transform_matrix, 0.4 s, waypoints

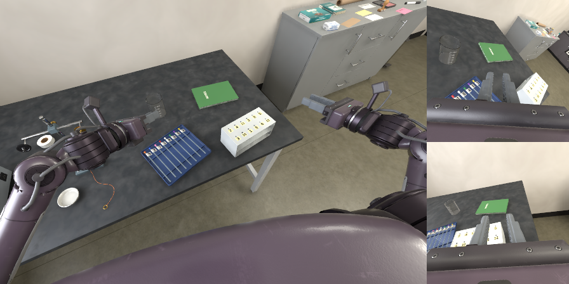R 453 -416 249, 91 33 -25, 30 -94 -15, 30. L 525 70 233, 71 -59 -39, -43 -80 42, 16. Camera 122 -18 635, 54 -14 -83, -25 -97 0
right matrix: 0.286 0.305 0.908 0.453 -0.057 -0.941 0.334 -0.416 0.956 -0.148 -0.252 0.249; gripper: 0.030
left matrix: 0.560 -0.426 0.711 0.525 0.135 -0.800 -0.585 0.070 0.818 0.423 -0.390 0.233; gripper: 0.016

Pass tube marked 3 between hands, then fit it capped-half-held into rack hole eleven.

right matrix: 0.446 0.512 0.734 0.467 0.167 -0.853 0.494 -0.420 0.880 -0.098 -0.466 0.227
left matrix: 0.649 0.002 0.760 0.551 0.222 -0.957 -0.187 0.015 0.727 0.290 -0.622 0.165
